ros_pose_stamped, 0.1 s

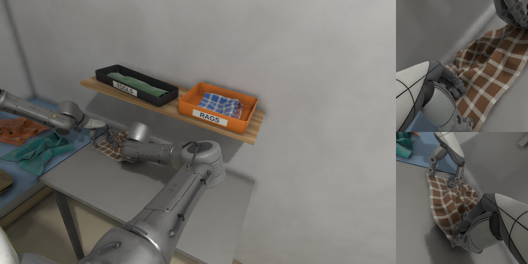R 687 136 52, 1 2 -100, 71 70 2, 0, tips 17 44 134, 25 55 136, 6 56 137, -11 51 132. L 723 341 17, 3 -3 -100, -89 46 -4, 48, tips 13 -19 134, 25 -82 135, 7 -83 135, -12 -83 131. Base. Camera 62 -352 752, 78 25 -57, 38 -91 13
right_pose: {position: {x: 0.6870, y: 0.1361, z: 0.0524}, orientation: {x: 0.388, y: 0.922, z: 0.011, w: 0.003}}
right_gripper: {position: 0.0000}
right_thumb: {thumb_x: 0.0174, thumb_y: 0.0435, thumb_z: 0.1344}
right_index: {index_x: 0.0254, index_y: 0.0554, index_z: 0.1360}
right_middle: {middle_x: 0.0060, middle_y: 0.0563, middle_z: 0.1366}
right_ring: {ring_x: -0.0113, ring_y: 0.0515, ring_z: 0.1317}
left_pose: {position: {x: 0.7229, y: 0.3407, z: 0.0174}, orientation: {x: -0.520, y: 0.854, z: -0.021, w: 0.002}}
left_gripper: {position: 0.0476}
left_thumb: {thumb_x: 0.0134, thumb_y: -0.0187, thumb_z: 0.1339}
left_index: {index_x: 0.0251, index_y: -0.0824, index_z: 0.1349}
left_middle: {middle_x: 0.0068, middle_y: -0.0826, middle_z: 0.1351}
left_ring: {ring_x: -0.0117, ring_y: -0.0831, ring_z: 0.1314}
base: {forward: 0.0000, left: 0.0000, turn_left: 0.000}

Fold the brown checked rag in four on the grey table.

right_pose: {position: {x: 0.6870, y: 0.1361, z: 0.0523}, orientation: {x: 0.388, y: 0.922, z: 0.011, w: 0.003}}
right_thumb: {thumb_x: 0.0201, thumb_y: 0.0657, thumb_z: 0.1254}
right_index: {index_x: 0.0219, index_y: 0.0417, index_z: 0.1302}
right_middle: {middle_x: 0.0057, middle_y: 0.0474, middle_z: 0.1323}
right_ring: {ring_x: -0.0114, ring_y: 0.0514, ring_z: 0.1317}
left_pose: {position: {x: 0.7225, y: 0.3410, z: 0.0115}, orientation: {x: -0.520, y: 0.854, z: -0.021, w: 0.002}}
left_gripper: {position: 0.0479}
left_thumb: {thumb_x: 0.0137, thumb_y: -0.0186, thumb_z: 0.1339}
left_middle: {middle_x: 0.0068, middle_y: -0.0822, middle_z: 0.1350}
left_ring: {ring_x: -0.0116, ring_y: -0.0832, ring_z: 0.1314}
